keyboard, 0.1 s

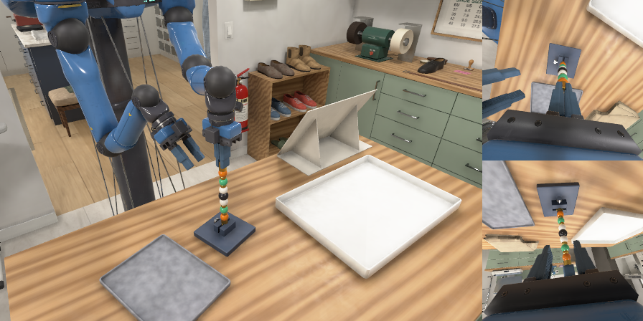R -136 489 798, 60 73 -33, 49 0 87, 42. L -50 464 751, 0 100 0, 78 0 -63, 5. Base. Camera 730, 0 52 85, 100 0 0

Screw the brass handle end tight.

L> e4 x5
